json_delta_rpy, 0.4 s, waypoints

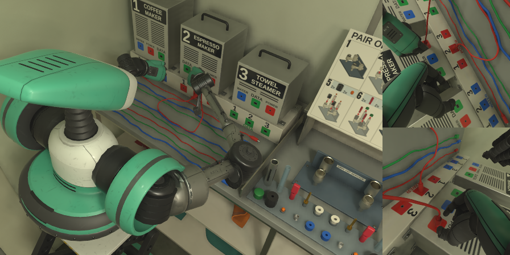R 650 61 156, 88 -6 -48, -4 98 -19, 13, tips 16 27 124, 15 67 126, 7 42 72, -10 40 65, -22 39 59. L 537 235 180, 61 61 -51, -56 79 26, 13, tips 15 -27 124, 15 -66 125, 6 -43 74, -10 -40 66, -22 -40 59. Base. Camera -268 -530 983, 58 41 -71, 61 -79 4

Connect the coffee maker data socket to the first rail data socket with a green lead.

{"right": {"position": {"x": -51.8, "y": -14.7, "z": 30.0}, "rotation": {"roll": 0.0, "pitch": 0.0, "yaw": -0.1}, "thumb": {"thumb_x": 0.4, "thumb_y": -0.7, "thumb_z": 0.2}, "index": {"index_x": -0.1, "index_y": -0.4, "index_z": 0.0}, "middle": {"middle_x": -0.5, "middle_y": 0.1, "middle_z": 0.9}, "ring": {"ring_x": 0.0, "ring_y": 0.1, "ring_z": 0.0}, "little": {"little_x": 0.7, "little_y": 0.7, "little_z": -0.7}}, "left": {"position": {"x": -1.2, "y": 0.2, "z": 0.6}, "rotation": {"roll": 0.2, "pitch": -0.1, "yaw": 0.2}, "thumb": {"thumb_x": 0.8, "thumb_y": 0.3, "thumb_z": -0.4}, "index": {"index_x": -0.2, "index_y": 0.4, "index_z": -0.1}, "middle": {"middle_x": -0.2, "middle_y": -0.2, "middle_z": 0.4}, "ring": {"ring_x": -0.1, "ring_y": -0.5, "ring_z": -0.9}, "little": {"little_x": 0.2, "little_y": -0.1, "little_z": -0.3}}, "base": {"forward": 0.1, "left": 0.2, "turn_left": 0.0}}
